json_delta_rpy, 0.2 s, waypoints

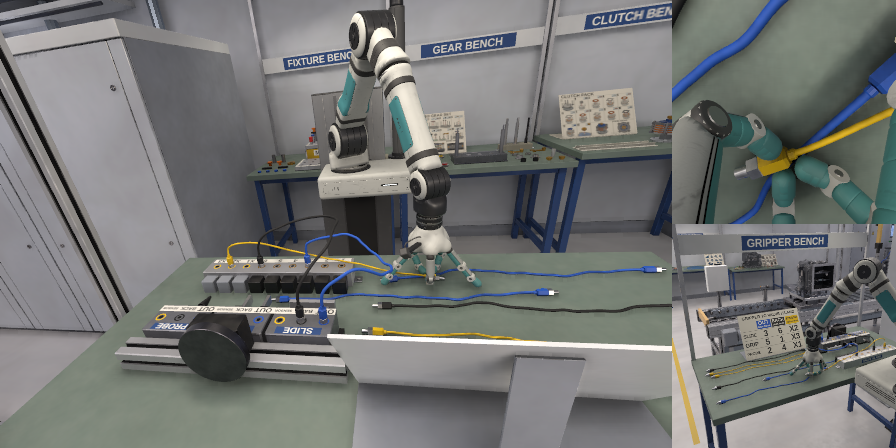R 479 207 4, 0 0 -100, -100 9 0, 17, tips 0 -17 132, 109 -35 133, 10 14 133, -9 13 132, -109 -35 133. Base. Camera 1152 87 473, -90 -14 -41, -10 99 -11

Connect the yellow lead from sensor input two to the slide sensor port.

{"arm": {"position": {"x": 0.2, "y": 0.1, "z": -0.1}, "grip": 0.14, "thumb": {"thumb_x": 0.0, "thumb_y": -2.9, "thumb_z": 1.0}, "index": {"index_x": 4.4, "index_y": -1.5, "index_z": -3.6}, "middle": {"middle_x": 1.2, "middle_y": 1.0, "middle_z": -0.1}, "ring": {"ring_x": -1.7, "ring_y": 1.9, "ring_z": 0.5}, "little": {"little_x": -3.9, "little_y": -0.9, "little_z": -3.8}}, "base": {"forward": 0.0, "left": 0.1, "turn_left": 0.0}}
